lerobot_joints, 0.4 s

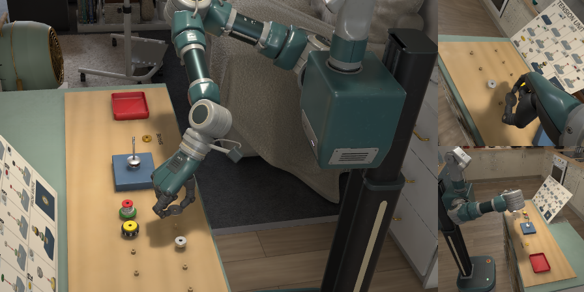R joints 111 13 -113 119 -122 55 -94, 425 138 57, 0 0 -100, 82 58 0, 17, tips 17 24 107, 17 67 108, 6 45 63, -10 43 56, -22 42 51. Torso joints 635. Base. Camera 504 1054 894, -14 -80 -58, -99 13 7
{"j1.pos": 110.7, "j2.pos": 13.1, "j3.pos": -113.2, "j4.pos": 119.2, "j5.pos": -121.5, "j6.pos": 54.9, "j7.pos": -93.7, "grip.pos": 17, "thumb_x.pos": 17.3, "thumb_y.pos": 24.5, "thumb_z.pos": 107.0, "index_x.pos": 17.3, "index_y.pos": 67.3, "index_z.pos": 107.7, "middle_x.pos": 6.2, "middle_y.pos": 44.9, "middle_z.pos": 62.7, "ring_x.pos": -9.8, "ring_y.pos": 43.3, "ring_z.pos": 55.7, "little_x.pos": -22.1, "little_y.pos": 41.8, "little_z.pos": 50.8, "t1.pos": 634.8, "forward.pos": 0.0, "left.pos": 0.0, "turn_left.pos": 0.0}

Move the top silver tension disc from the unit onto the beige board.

{"j1.pos": 106.7, "j2.pos": 12.0, "j3.pos": -115.3, "j4.pos": 118.9, "j5.pos": -127.4, "j6.pos": 55.3, "j7.pos": -90.8, "grip.pos": 2, "thumb_x.pos": 17.2, "thumb_y.pos": 30.4, "thumb_z.pos": 104.8, "index_x.pos": 18.7, "index_y.pos": 59.3, "index_z.pos": 104.7, "middle_x.pos": 6.3, "middle_y.pos": 44.9, "middle_z.pos": 62.7, "ring_x.pos": -9.9, "ring_y.pos": 43.5, "ring_z.pos": 55.6, "little_x.pos": -21.4, "little_y.pos": 41.0, "little_z.pos": 51.4, "t1.pos": 634.8, "forward.pos": 0.0, "left.pos": -0.1, "turn_left.pos": 0.0}
